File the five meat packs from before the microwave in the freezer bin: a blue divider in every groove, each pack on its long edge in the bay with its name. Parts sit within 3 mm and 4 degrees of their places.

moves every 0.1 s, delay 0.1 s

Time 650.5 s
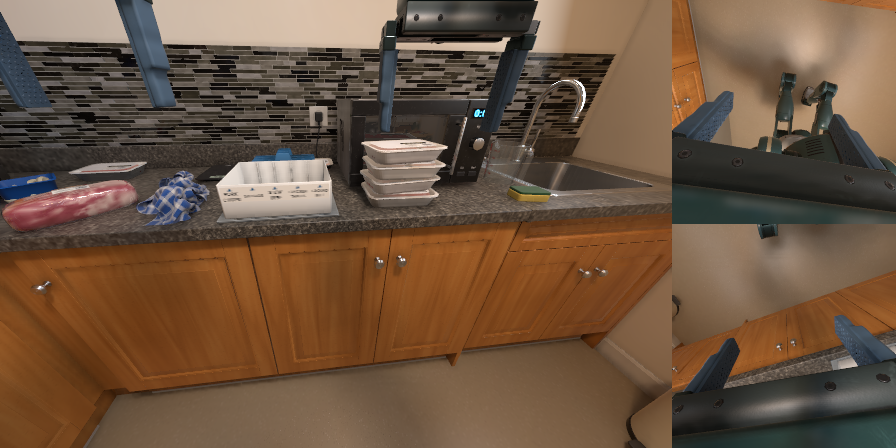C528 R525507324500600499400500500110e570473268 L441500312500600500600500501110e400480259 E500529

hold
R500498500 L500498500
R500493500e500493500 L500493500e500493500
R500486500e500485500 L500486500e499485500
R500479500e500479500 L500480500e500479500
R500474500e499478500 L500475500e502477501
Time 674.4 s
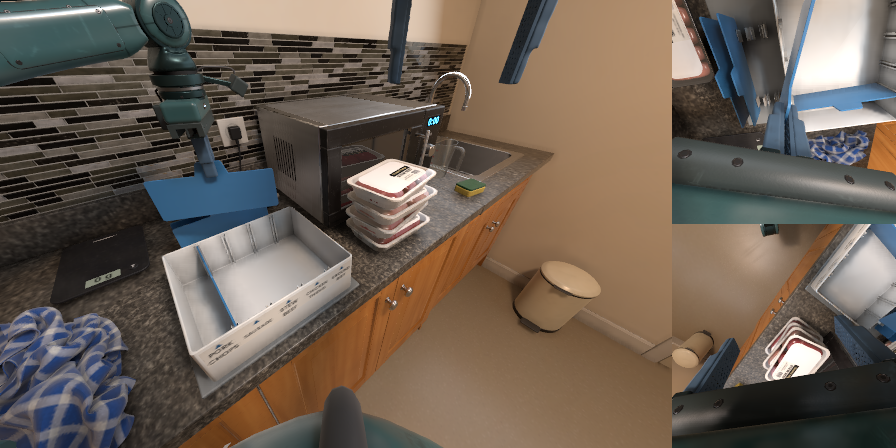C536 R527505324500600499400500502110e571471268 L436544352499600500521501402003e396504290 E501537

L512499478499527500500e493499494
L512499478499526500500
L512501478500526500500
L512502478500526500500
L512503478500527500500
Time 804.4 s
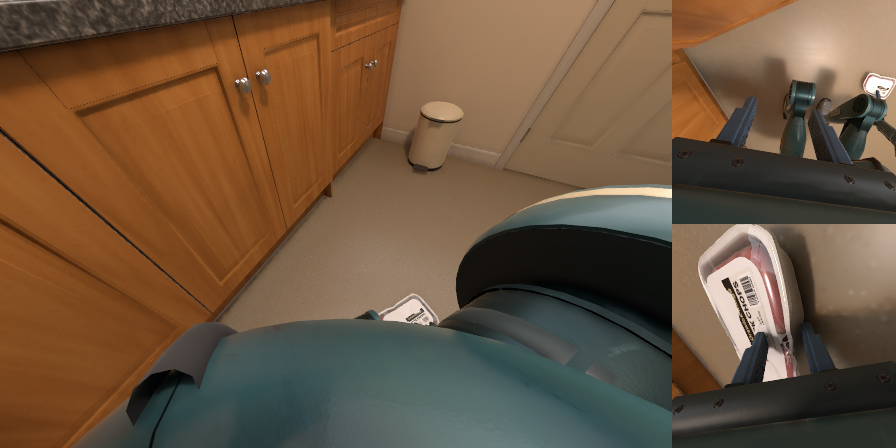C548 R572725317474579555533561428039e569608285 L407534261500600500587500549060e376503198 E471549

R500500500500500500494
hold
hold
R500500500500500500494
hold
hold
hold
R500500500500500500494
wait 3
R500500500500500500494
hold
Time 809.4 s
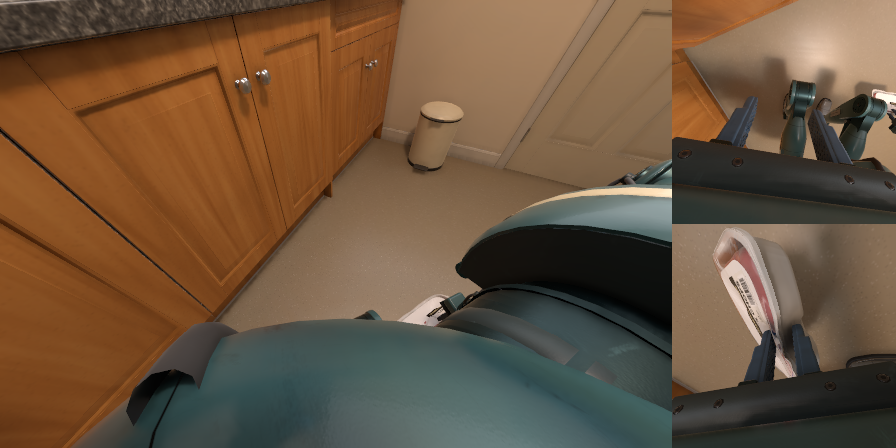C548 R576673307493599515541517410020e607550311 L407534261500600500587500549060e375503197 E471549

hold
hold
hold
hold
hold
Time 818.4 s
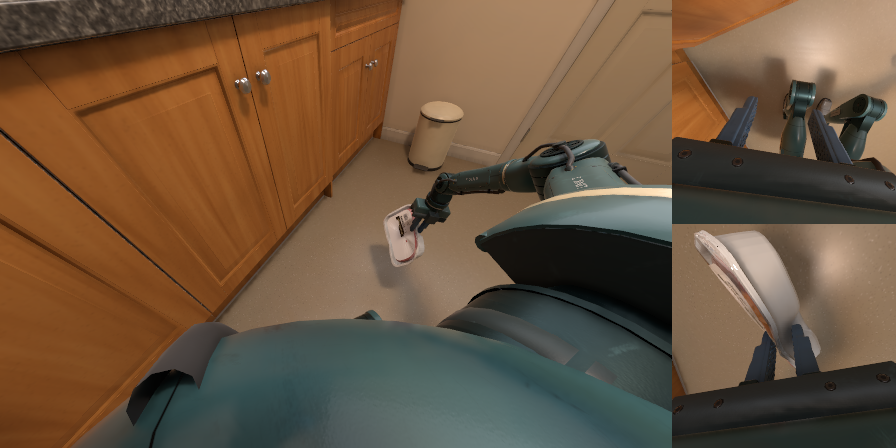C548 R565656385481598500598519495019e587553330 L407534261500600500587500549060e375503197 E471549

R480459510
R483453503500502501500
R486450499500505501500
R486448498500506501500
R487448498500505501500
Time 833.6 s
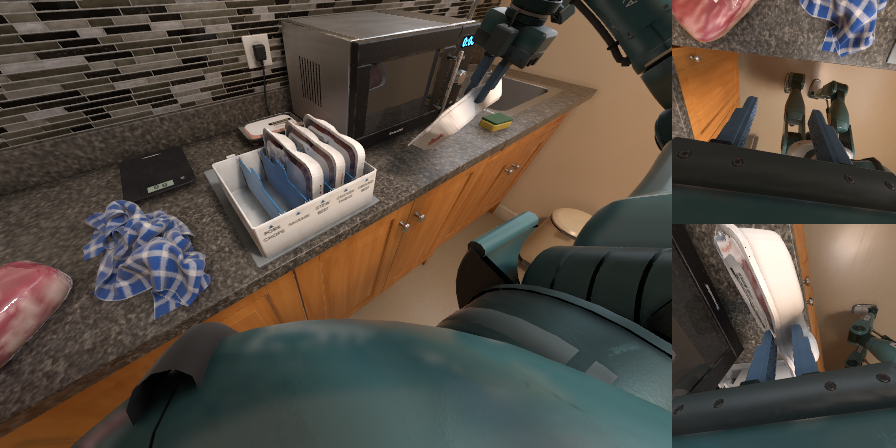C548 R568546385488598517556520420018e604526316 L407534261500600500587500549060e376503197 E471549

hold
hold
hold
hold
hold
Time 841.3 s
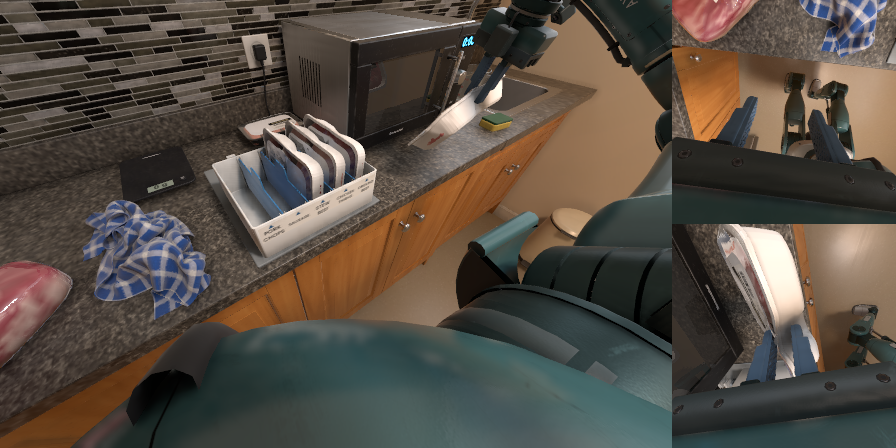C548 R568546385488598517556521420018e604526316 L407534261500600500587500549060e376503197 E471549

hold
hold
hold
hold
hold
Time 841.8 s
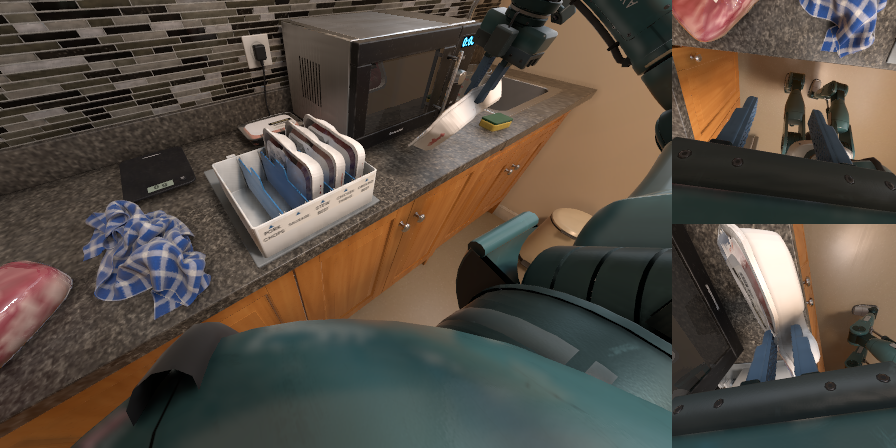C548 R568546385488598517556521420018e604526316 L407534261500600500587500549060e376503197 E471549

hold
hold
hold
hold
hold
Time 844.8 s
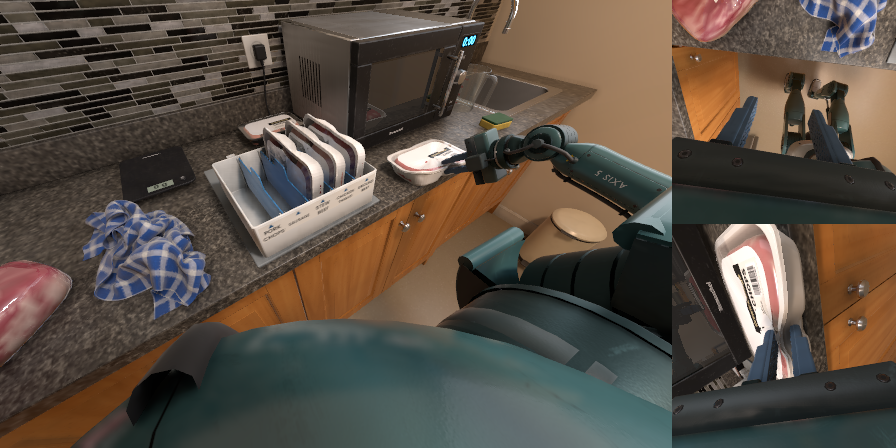C548 R568589383456565562538576447016e619552280 L407533261500600500587500549060e376503197 E471549

R501505497501499500504
hold
R501503499499500500504
hold
hold
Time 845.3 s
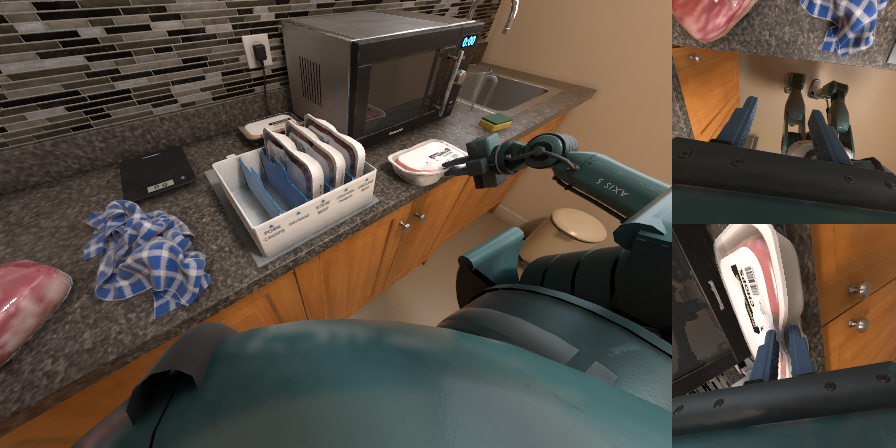C548 R568589383455563563537578449013e619553278 L407534261500600500587500549060e376503198 E471549

hold
R500500500501500500500
hold
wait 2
R500499500501500500500
hold
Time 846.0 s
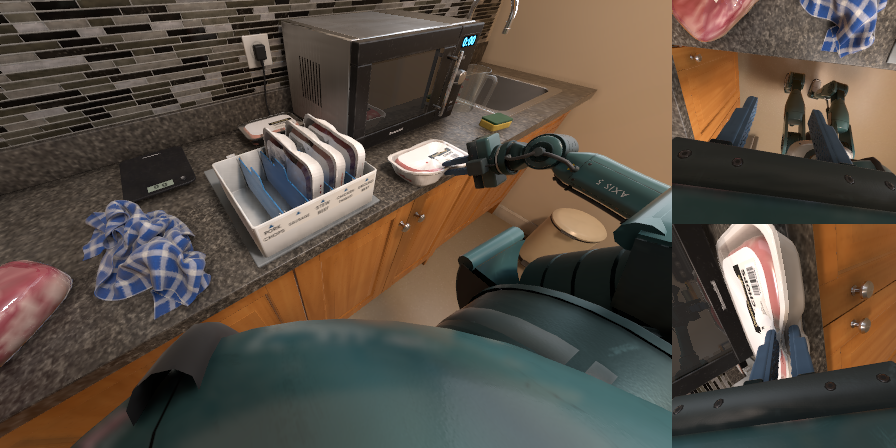C548 R568589383455562564536579450013e619553277 L407533261500600500587500549060e376503197 E471549

hold
hold
R500501500499500500537
hold
hold
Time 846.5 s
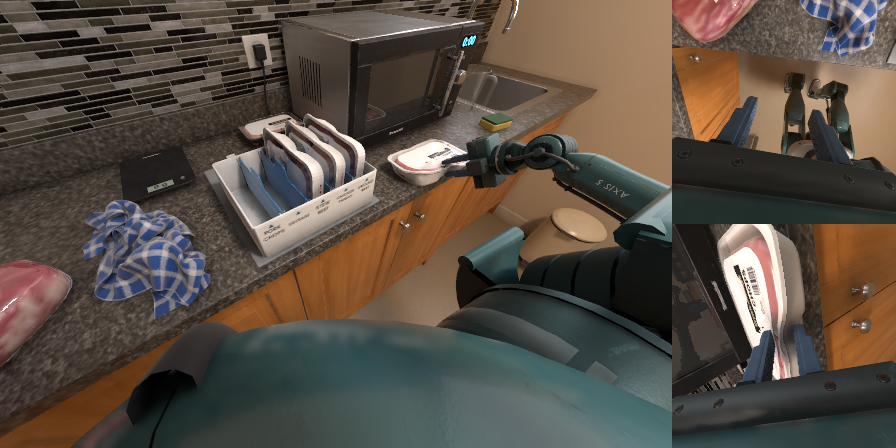C548 R568589383455562564536579450032e619553277 L407533261500600500587500549060e376503197 E471549

hold
hold
hold
R501500499
R503501496497499498500
R505500491494499497507
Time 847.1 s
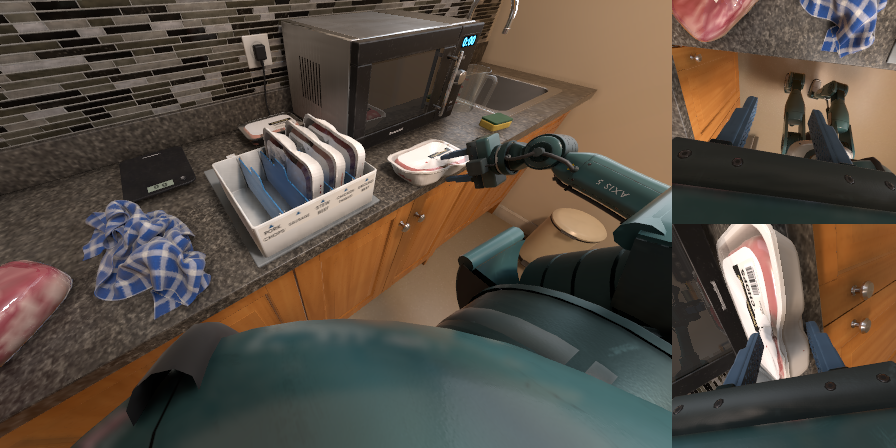C548 R568589383455562564536578450050e619553277 L407533261500600500587500549060e376503197 E471549

R508496487493500496500
R512492483493500496509
R513490481493500496500
R512490483494500496500e501500490
R509493488496500497500e500501494
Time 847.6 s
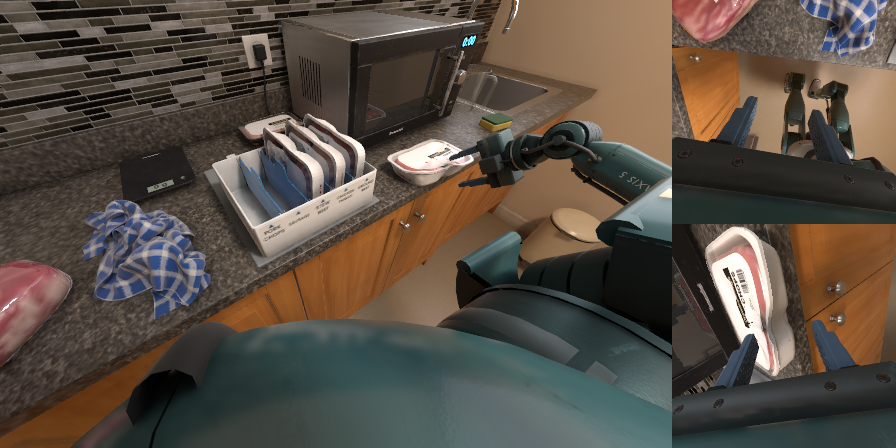C548 R574586375459573556542569441063e620552273 L407533261500600500587500549060e376503198 E471549

R506495493497500498500e500501497
R502498496
hold
hold
R500500501500499499500
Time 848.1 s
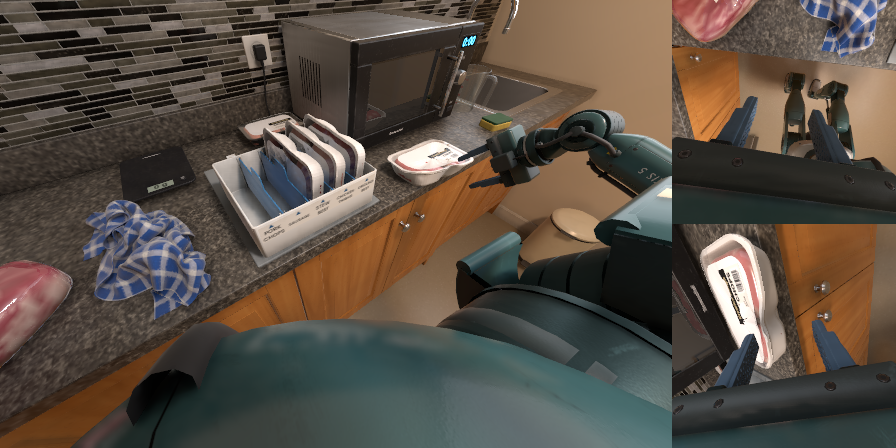C548 R576584372462576553544565439063e620552272 L407534261500600500587500549060e376503197 E471549

R499498503501497496500
R497494505503494492500
R493488508507489486500
R491483512510484480500
R489483516511482476500
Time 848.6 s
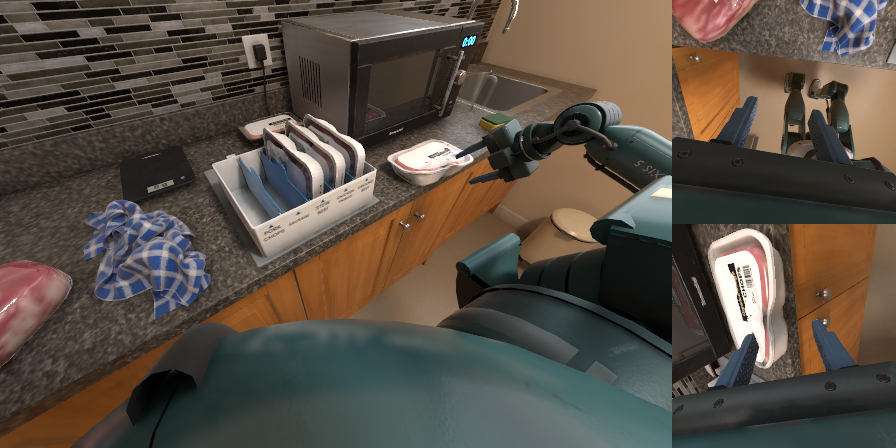C548 R575582374466577554557563447063e620550275 L407534261500600500587500549060e376503197 E471549

R487485519511481474500e497489527
R484492523512480474500e495490529
R482500527512480474500e494489530
R479509532512481474500
R477514534512481474500
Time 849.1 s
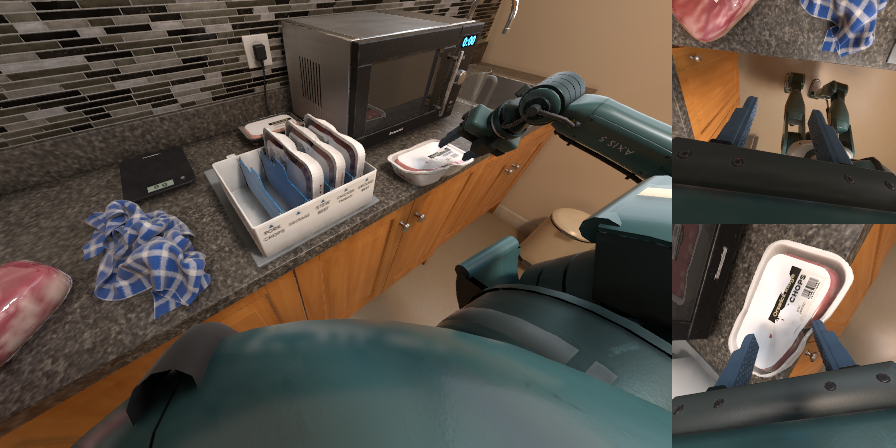C548 R566577386482576562595530490063e617542293 L407533261500600500587500549060e376503198 E471549

R479517530510484478500
R484518524508487483500
R492518513506492491500
R499517503504497497500
R506511492503501501500
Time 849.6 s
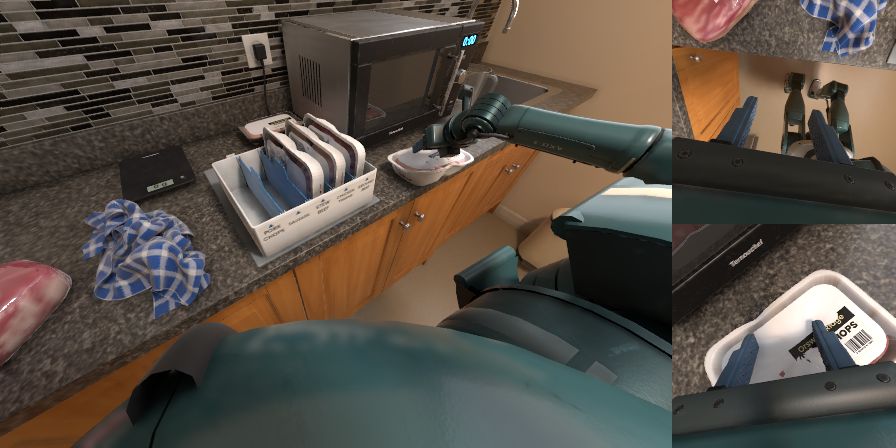C548 R558585398489571570599501515063e613538303 L407533261500600500587500549060e376503197 E471549

R512507484
R512499484498502500500
R510489487496503500500
R510484488493506506500
R510483485492510513500
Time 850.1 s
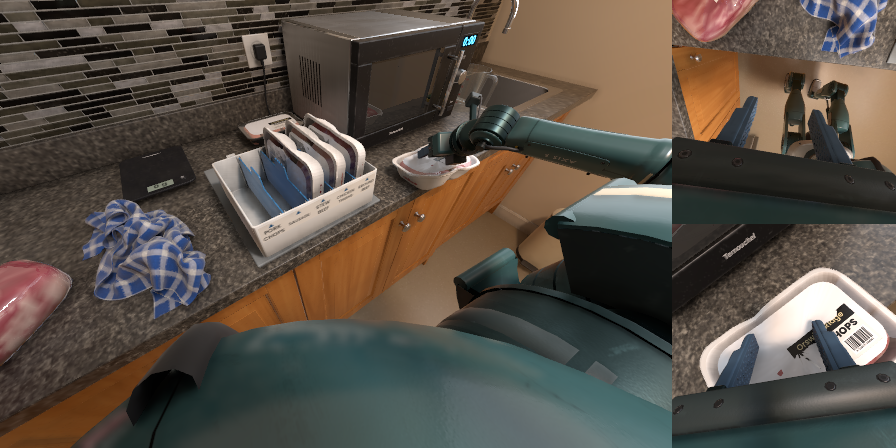C548 R561584393490569571599501513063e616539297 L407533261500600500587500549060e376503197 E471549

R512487480490515520500e506508481
R514491477489518525500e506513477
R515495476489519527500
R515499476489519527500
R515504477488519527500
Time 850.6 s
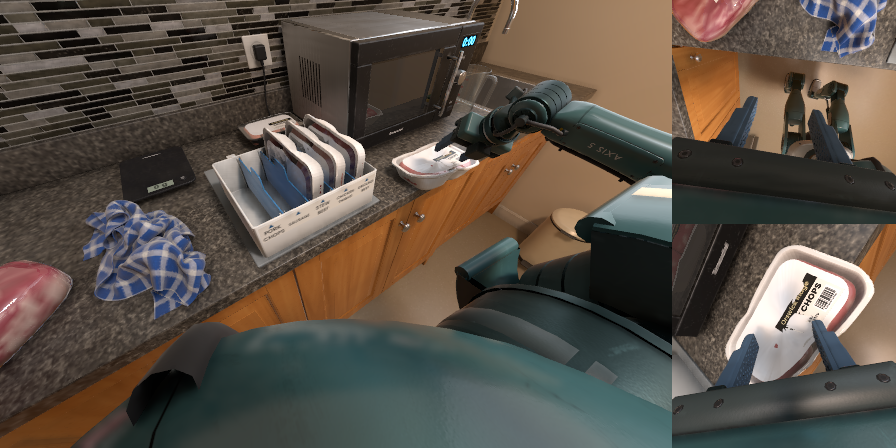C548 R569578382480577561589540479063e620545283 L407534261500600500587500549060e376503197 E471549

R515509478488518527500
R515511480489518525500e501515473
R514511481490517523500
R510509486493513518500
R506506491495508511500
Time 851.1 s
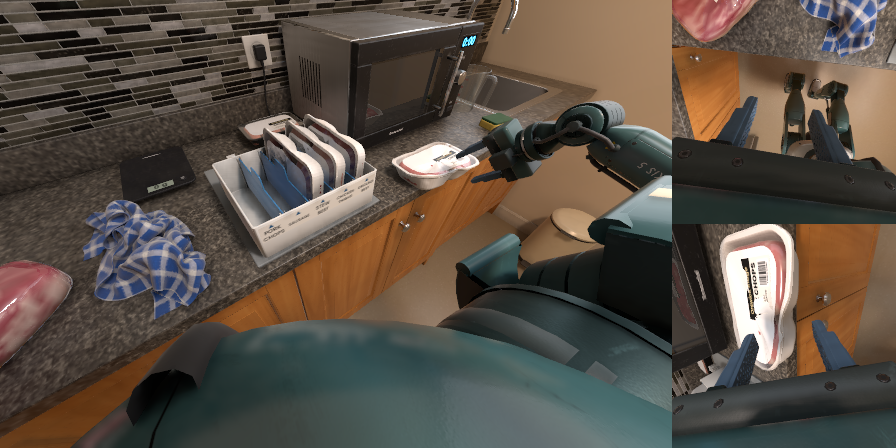C548 R576582372465576555555564447063e620551272 L407534261500600500587500549060e376503197 E471549

R503503496498503505500
R501502499499501502500
hold
hold
R499502502502501500500
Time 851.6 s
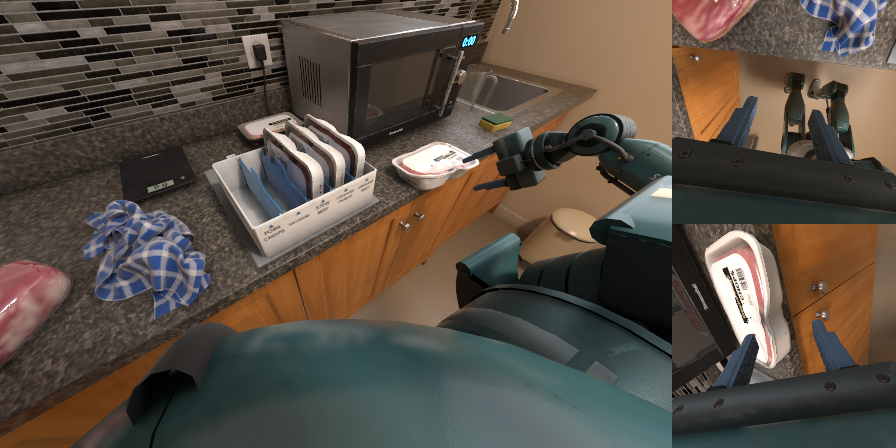C548 R577584369460574554543567440063e620552268 L407534261500600500587500549060e376503197 E471549

R497504504505503502500
R495508507509506504500
R493511509513508506500e496515487
R491512510515509508500e494519488
R491513511515509508500e494519488
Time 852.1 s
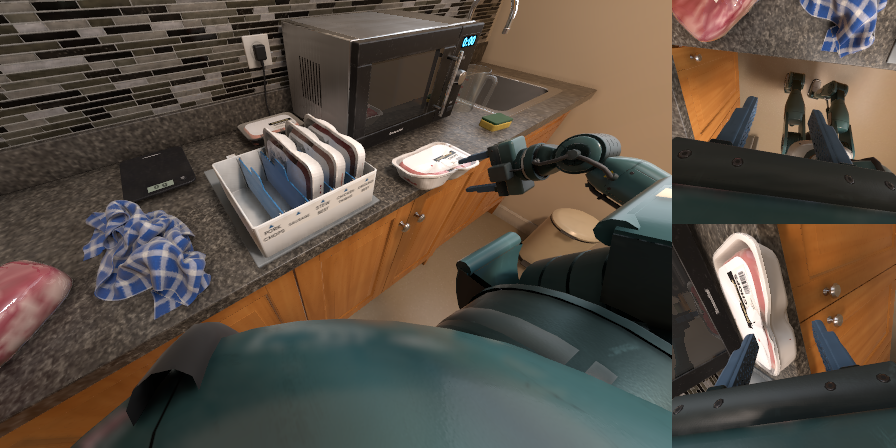C548 R575587372461565566535576445063e620556265 L407533261500600500587500549060e376503197 E471549

R491513511516509508500e491524490
R491512512516508508500e487532492
R491508514516506508500e485535495
R492505516517504507500e484533501
R493503516515502506500e488524505
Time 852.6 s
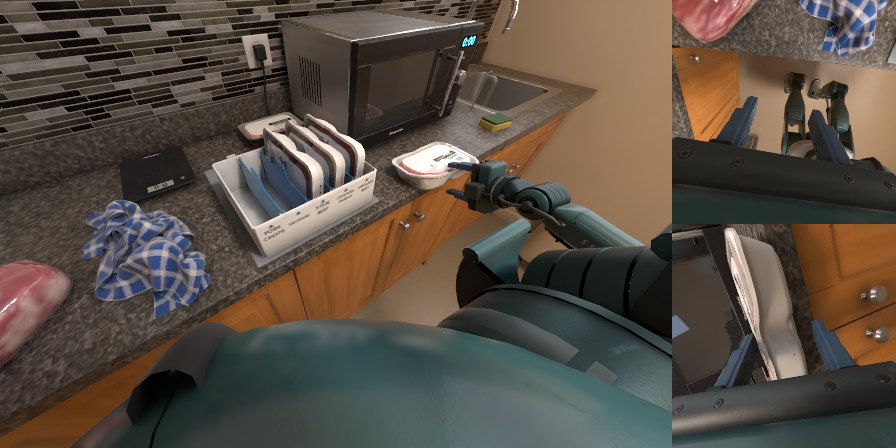C548 R570592379464537586515593466063e614570261 L407533261500600500587500549060e376503197 E471549

R494500514512501504464e493514508
R496498509508500502500e497506506
R498497504e499502503
R500494501502500499500
R500491499501500498500
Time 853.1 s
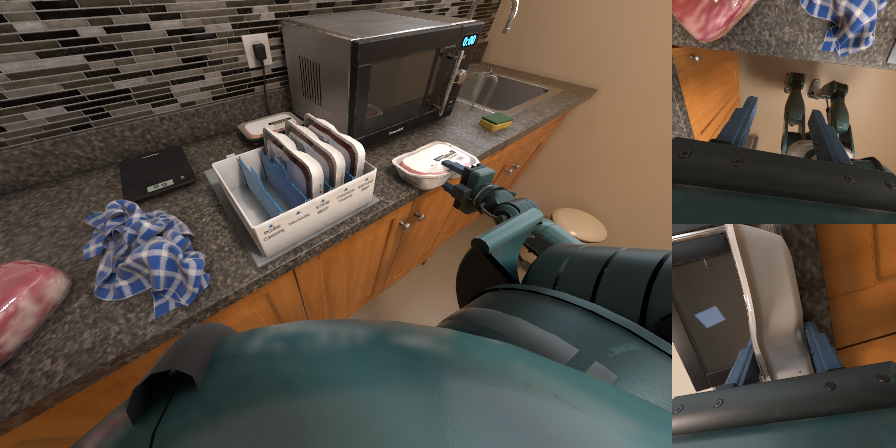C548 R568592385464518592508598484044e610577263 L407533261500600500587500549060e376503198 E471549

R499490500501500498500
R499491500502500498500
hold
hold
R500498499501500501490
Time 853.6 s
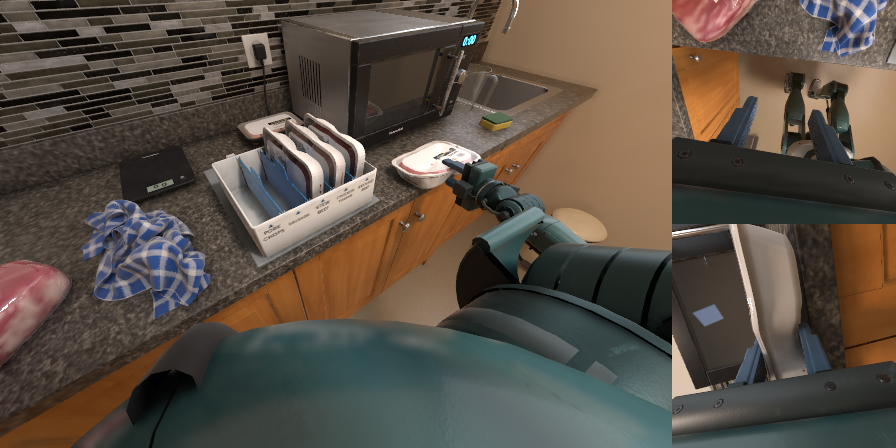C548 R567589384465518592511598485034e610578262 L407533261500600500587500549060e376503197 E471549

hold
hold
R499498500
hold
R500498500501500500504
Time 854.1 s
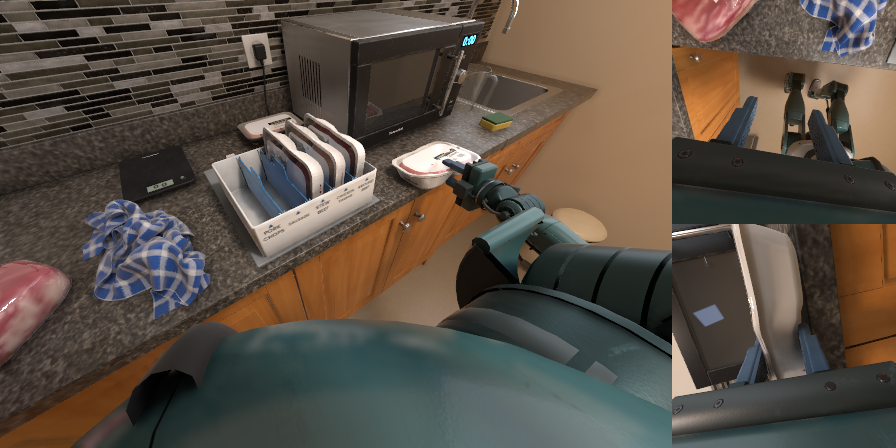C548 R567589384465518592511598485032e610578262 L407533261500600500587500549060e376503197 E471549

hold
hold
R499497499
hold
hold
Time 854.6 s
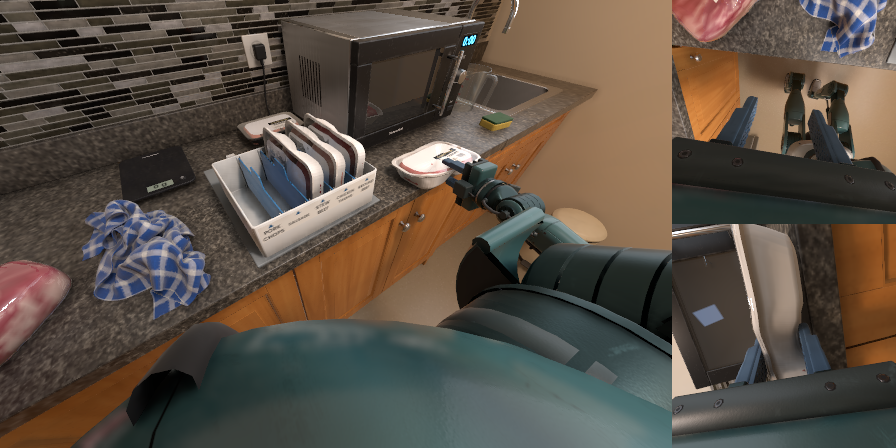C548 R567589384465518592511598485033e610578262 L407533261500600500587500549060e376503197 E471549

R500499500502500501500
hold
hold
hold
hold
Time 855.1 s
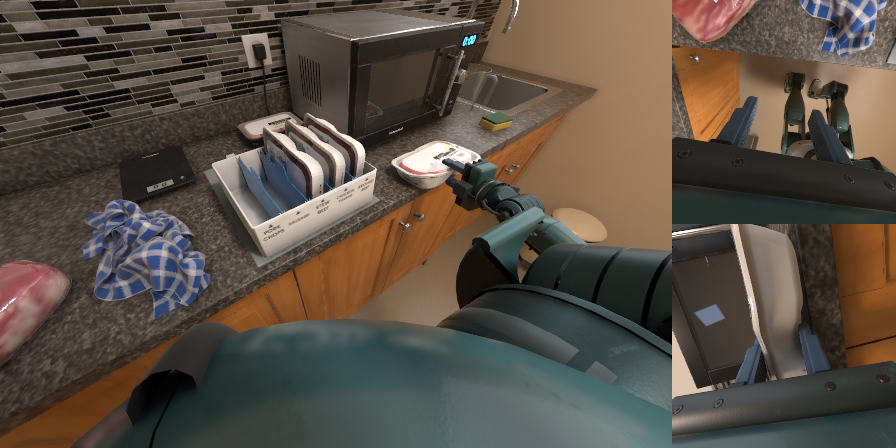C548 R567589384465517592511598486033e610578262 L407533261500600500587500549060e376503197 E471549

hold
hold
hold
hold
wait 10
R499496500499500499504
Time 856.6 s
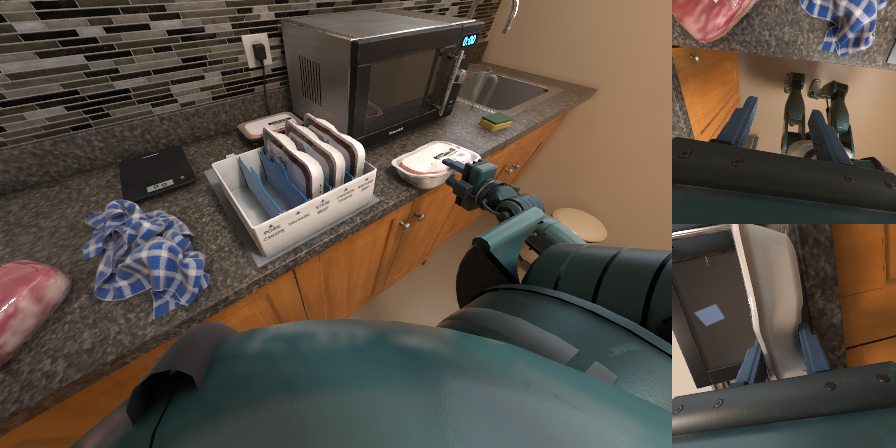C548 R567589384465517592511598486033e610578262 L407533261500600500587500549060e376503197 E471549

R498494501496500497500
R497491503492500494500
R497488505489500492500
R497486505487500490500
R496485505485500490500
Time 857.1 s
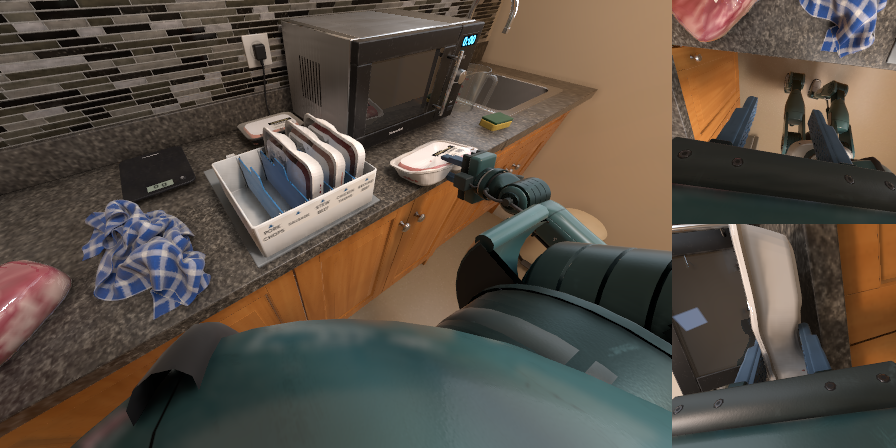C548 R566586386466531589519595474034e610578266 L407533261500600500587500549060e376503197 E471549

R495485506485501490500
R495486507485501490500
R495488507486500489500
R494488507486500489500e506452539
R494487506486499489500e502450538
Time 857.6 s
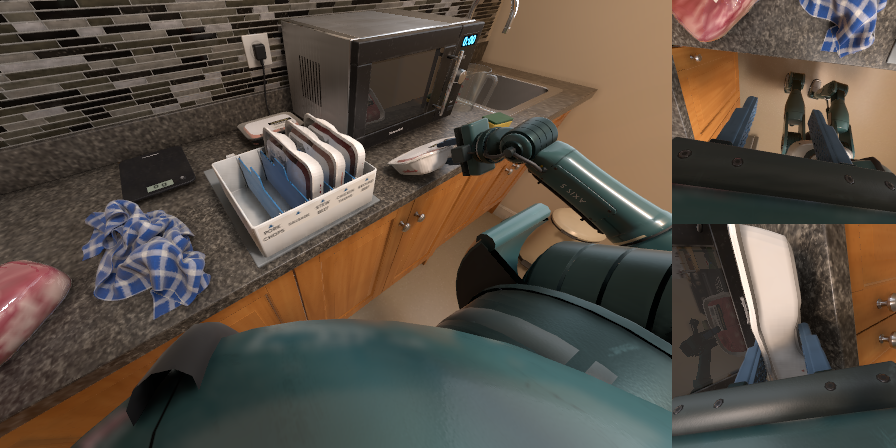C548 R564580389476561576537578449034e615563284 L407533261500600500587500549060e376503197 E471549

R494485504486498489500e497457535
R495483499488496488500e493471529
R496479495490494487500
R496475491491492487500
R495473489492491487500
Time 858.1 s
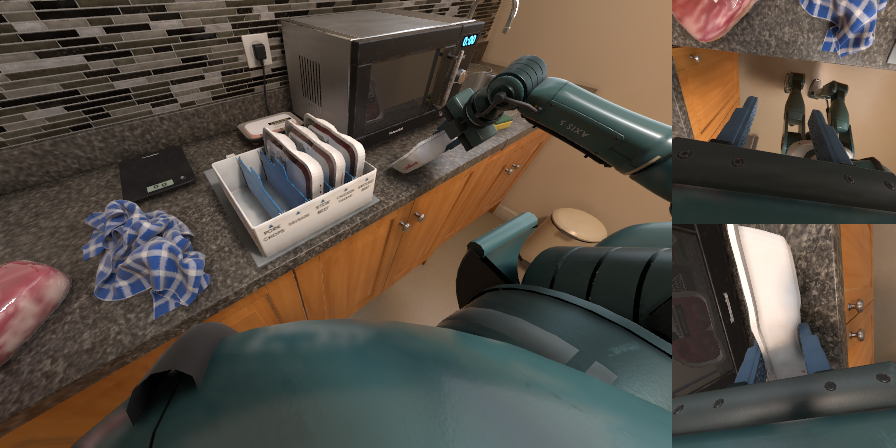C548 R562574390489581557556553436034e614543301 L407533261500600500587500549060e376503197 E471549

R492471489494489487500
R488470489495488487500
R484468489497487488500
R481467488498486488500
R479466488498485488500
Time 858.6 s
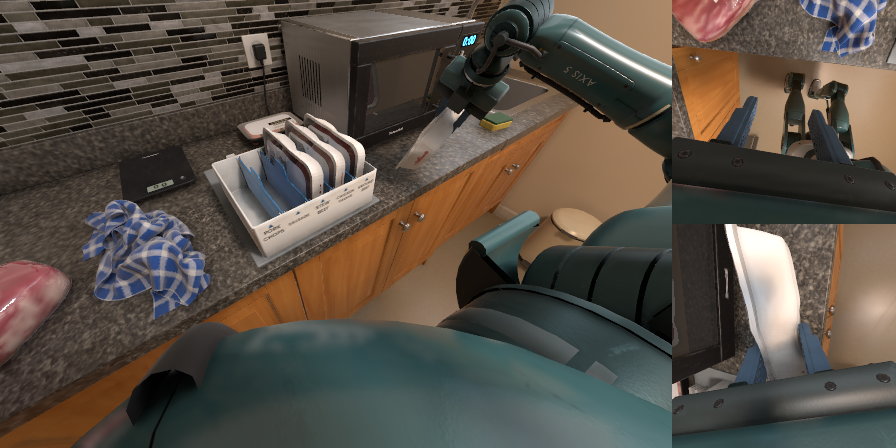C548 R557559384500588547578530445034e609534310 L407533261500600500587500549060e376503197 E471549

R478466488498485488500
R478466489498485489500e485471513
R479467489498485489500
R479467488498485488500
R478470488498485488500
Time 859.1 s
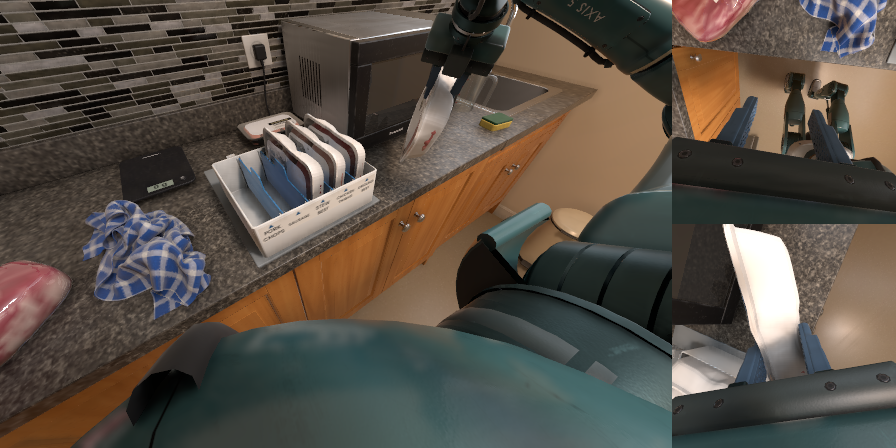C548 R546543378506589545595509469034e602521317 L407533261500600500587500549060e376503197 E471549

R477473489498485488500
R476477489498485489500
R475480488498485489500
R475482487499485488500e479476505
R474484487499485488500e478476504
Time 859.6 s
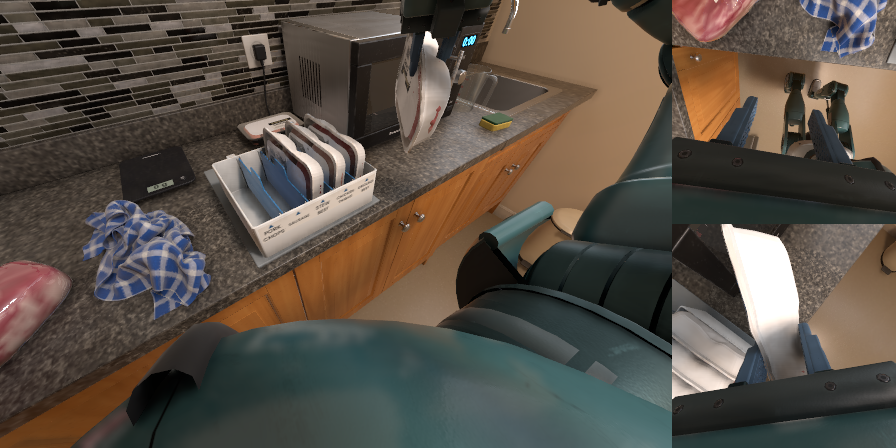C548 R534530372513589544599487496034e591508322 L407534261500600500587500549060e376503197 E471549

R472485487498486489500e476473502
R467488487498487490500e473471500
R462492486499489492500e469473501
R456496484499491493500e464476503
R451499483499493495500e458477503
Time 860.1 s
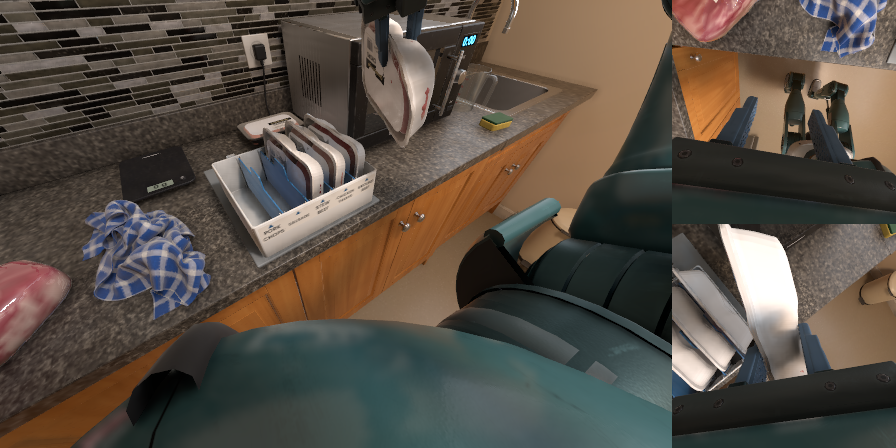C548 R518524366520587545593468521034e578494323 L407533261500600500587500549060e376503197 E471549

R448501482499494496500e454477501
R447501482500494496500e452476495
R447501482500494496500e450479493
R447501482500494496500e448486495
R447502482499494496500e447493496
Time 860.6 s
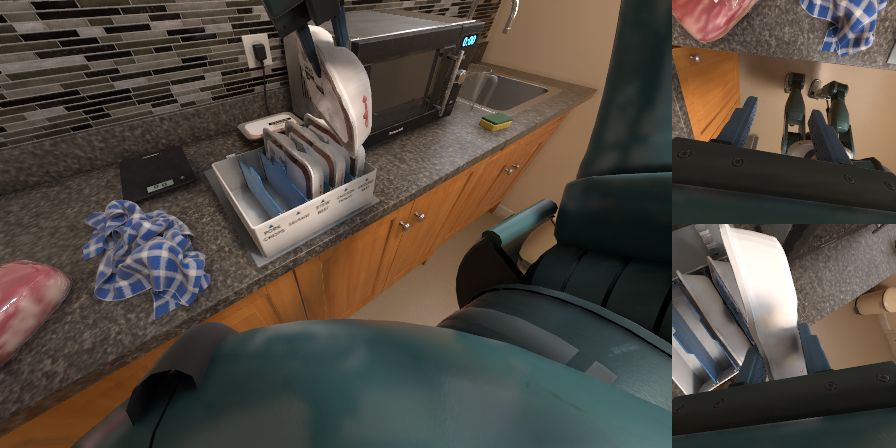C548 R491525356522586546586461532034e553482322 L407533261500600500587500549060e376503197 E471549

R448502482500494496500e447497494
R448502482500494496500e447500491
R448501482500494496500e446502488
R450501482499494496500e448502482
R453501483500495496500e450502477
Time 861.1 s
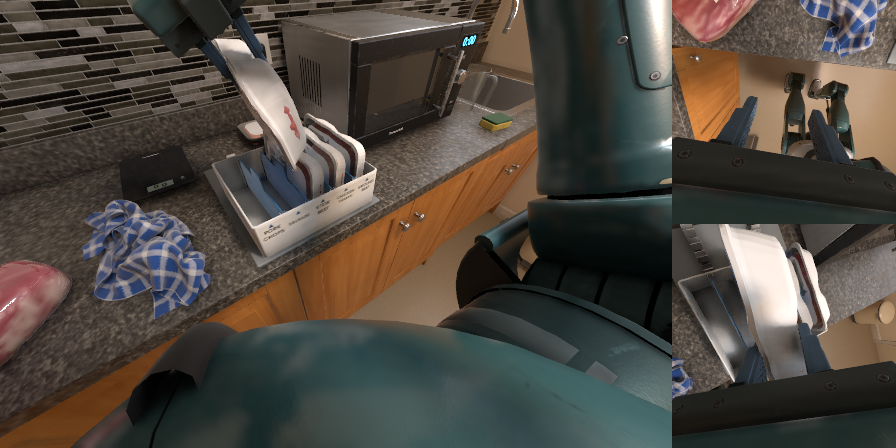C548 R463527347524585547579454541034e525481318 L407533261500600500587500549060e376503197 E471549

R464500488500496497500e462503481
R478500493500497498500
R491499497
hold
R500498500501500500500
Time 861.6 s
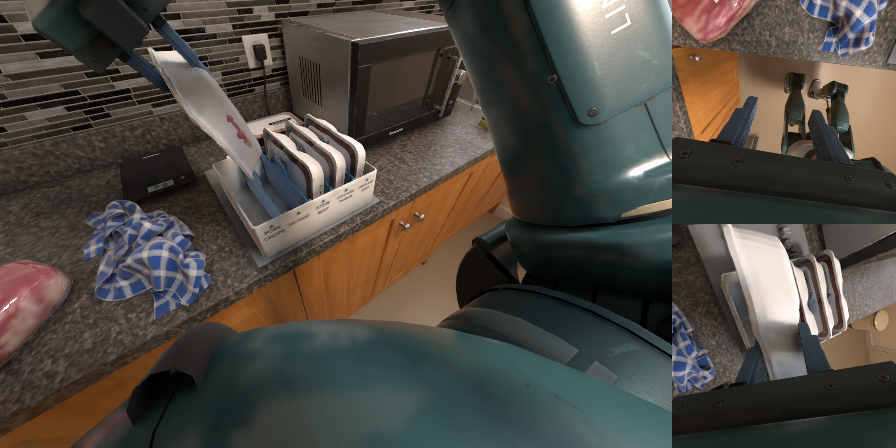C548 R447528341525584548574451547034e508483310 L407533261500600500587500549060e376503197 E471549

hold
hold
R501498499
hold
hold
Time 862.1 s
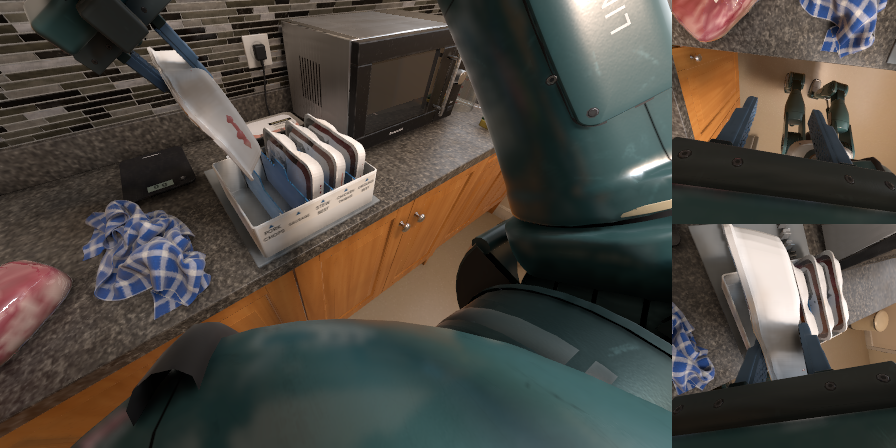C548 R447528341525584548574451546034e508483310 L407533261500600500587500549060e376503197 E471549

hold
hold
hold
hold
hold
hold
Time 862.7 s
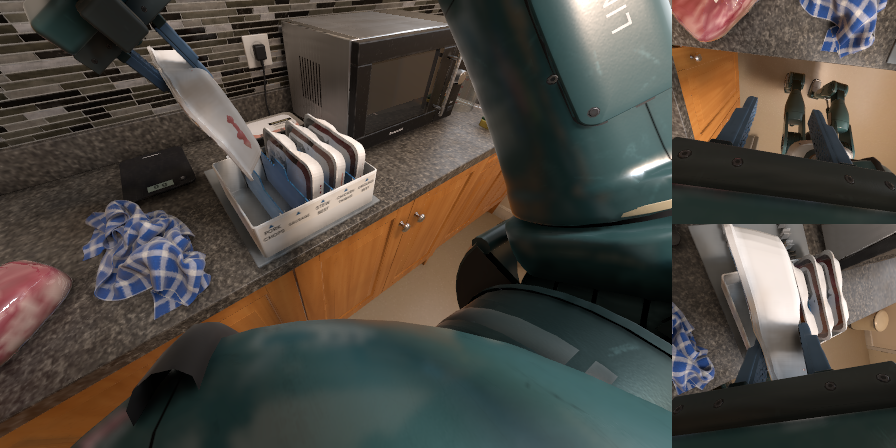C548 R447528341525584548574451546034e508483310 L407533261500600500587500549060e376503197 E471549

hold
hold
hold
hold
hold
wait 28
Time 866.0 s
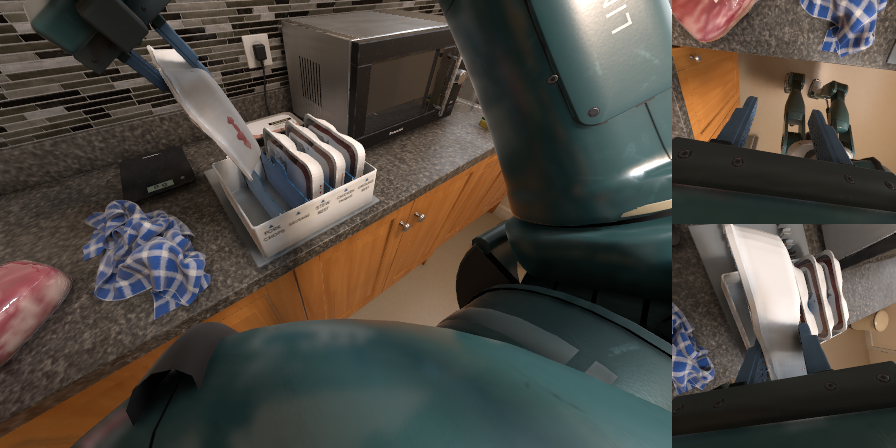C548 R447528341525584548574451546034e508483310 L407533261500600500587500549060e376503197 E471549

hold
hold
hold
hold
hold
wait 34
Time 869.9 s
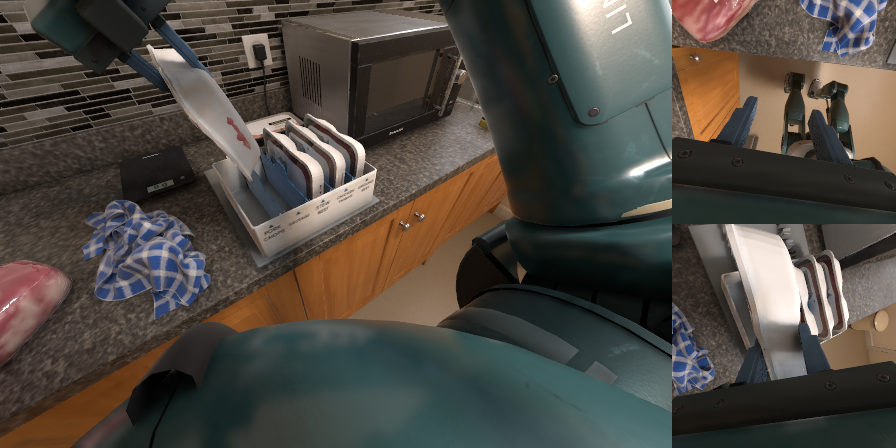C548 R447528341525584548574451546033e508483310 L407533261500600500587500549060e376503197 E471549

hold
hold
hold
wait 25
R500502500500500501500
R501507500499500502500
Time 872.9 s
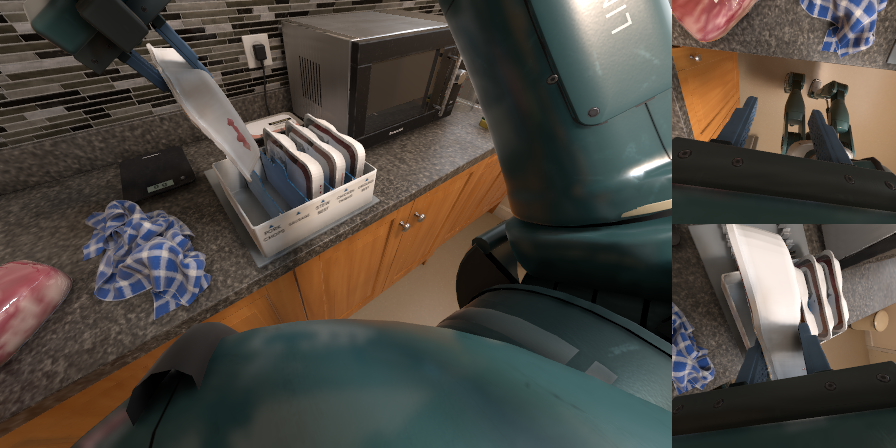C548 R447528341525584548574451546033e508483310 L407533261500600500587500549060e376503197 E471549

R502515500497500504500
R502521499495500505500
R501523499496500505500
R500521499498500504500
R498518498499500502500
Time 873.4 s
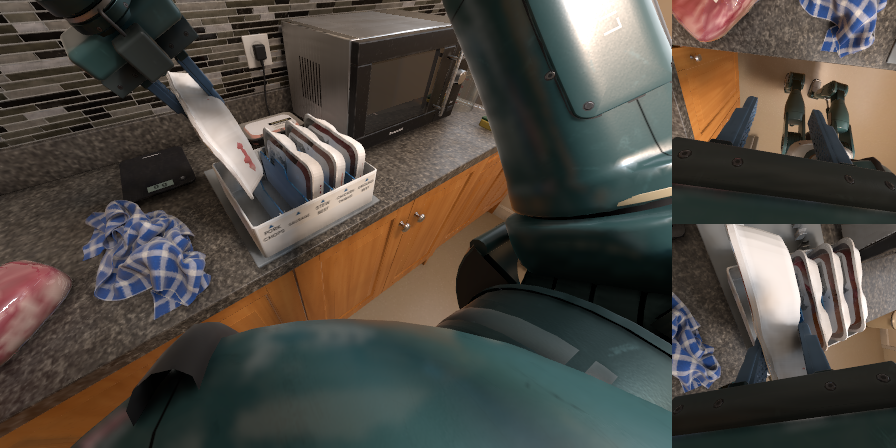C548 R448537341519588543577459549033e512485315 L407533261500600500587500549060e376503197 E471549

R498516498499500501500
R498516498499500501500
R499516499499500502500
R501516500498500504500
R504518501496500506500
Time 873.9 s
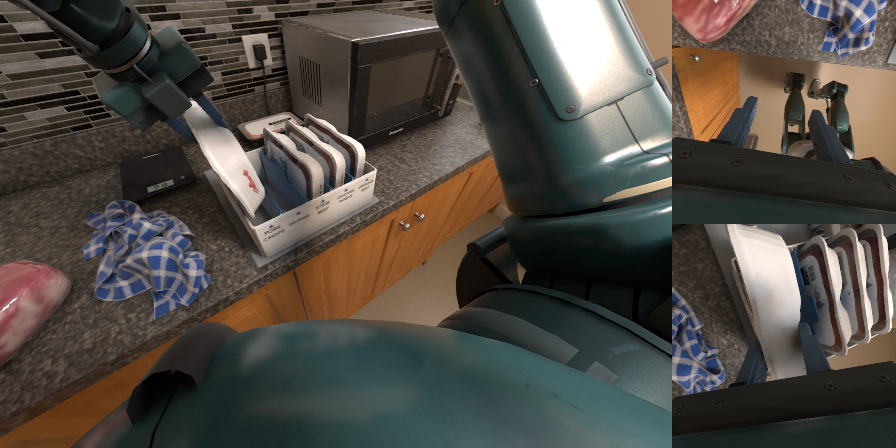C548 R447547340516590541578463550033e513488319 L407534261500600500587500549060e376503197 E471549

R507522503495500508500
R508525505495500508500e520508515
R506524505495500507500e517508513
R505520504496500505500e513508511
R503513502498500503500e508506507
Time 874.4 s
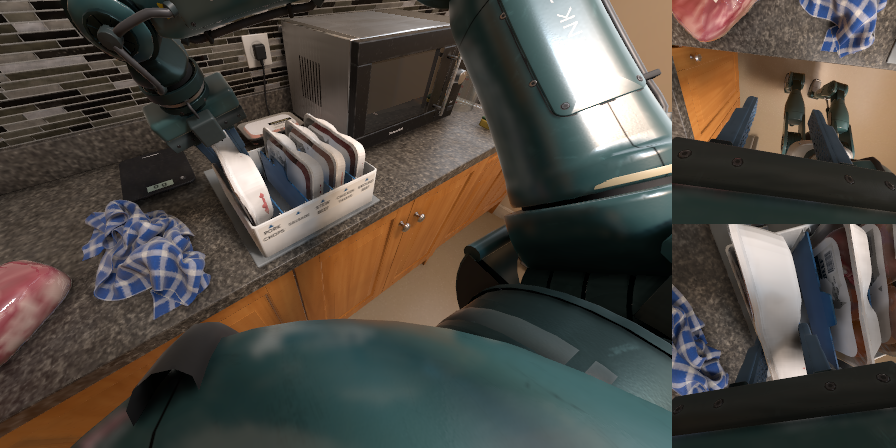C548 R450560342505594532582478552033e521492326 L407533261500600500587500549060e376503197 E471549

R502508501499500502500e504503504
Re502501501
R501501500
hold
hold
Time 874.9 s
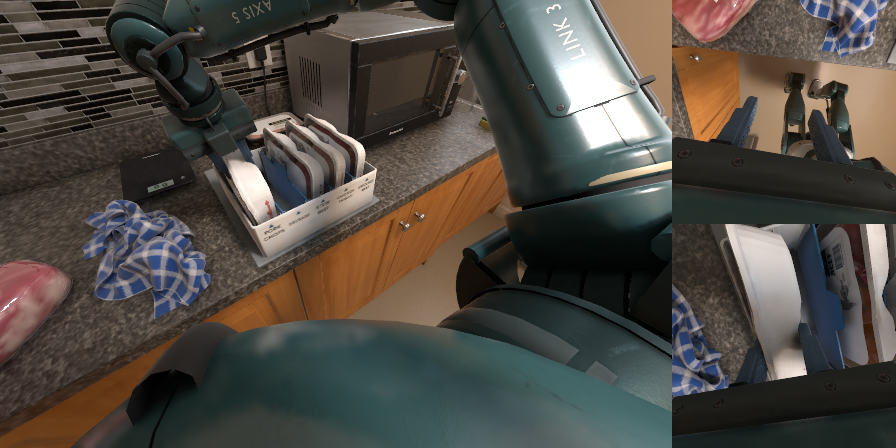C548 R451564343502595530583482553033e523494329 L407533261500600500587500549060e376503198 E471549

hold
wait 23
R500499500
hold
R500499500
hold
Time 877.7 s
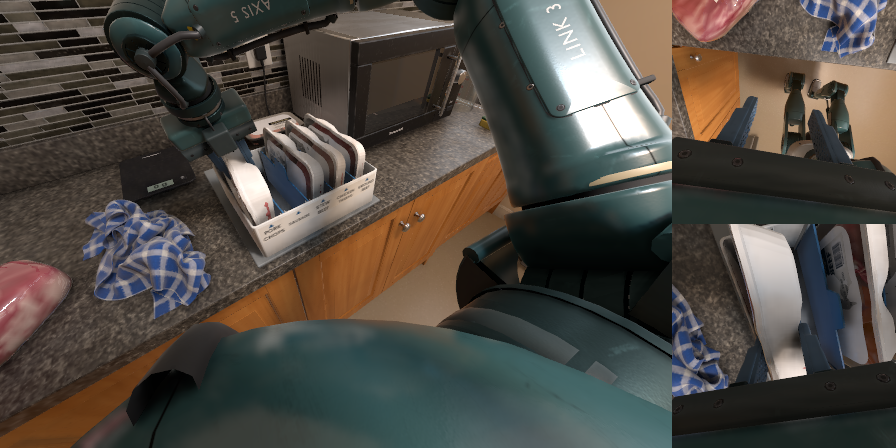C548 R451564343502595530583482553033e523494328 L407533261500600500587500549060e376503197 E471549

hold
hold
R500499500500500500514
hold
hold
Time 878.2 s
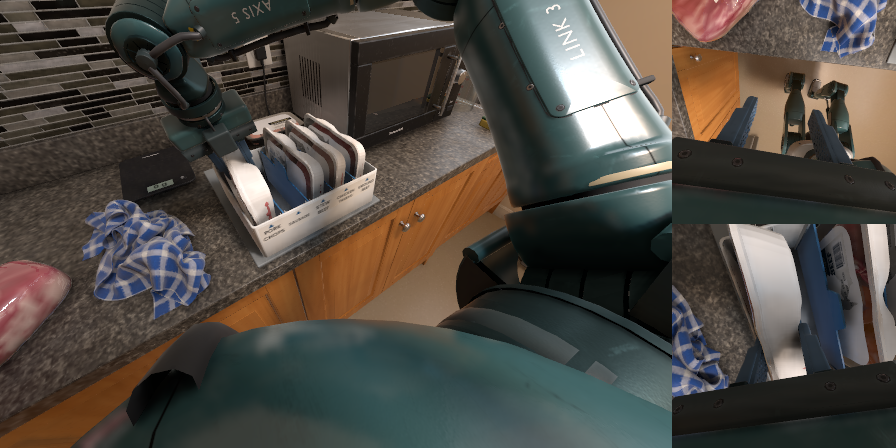C548 R451564343502596530583482553039e523494328 L407533261500600500587500549060e376503197 E471549

hold
R501499499
R501495498
R501488497500500500505
R501478496
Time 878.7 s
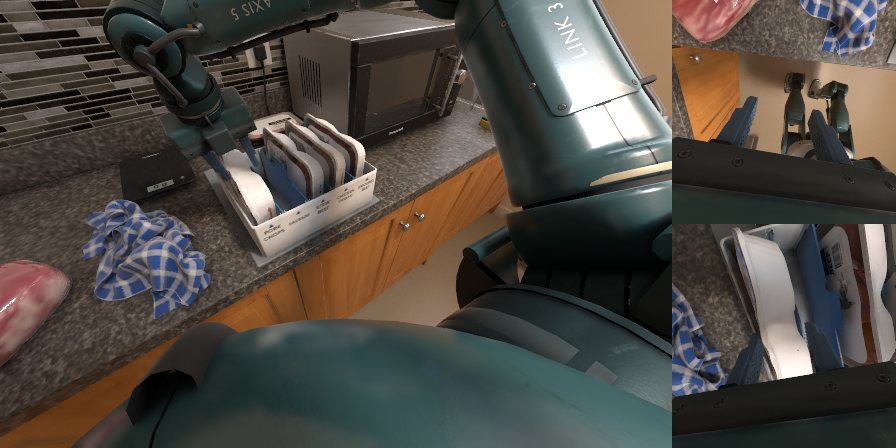C548 R451562342502595530583482553048e524493328 L407533261500600500587500549060e376503197 E471549

R501473495500500500504
R500474497
R500481499
R500490500
hold
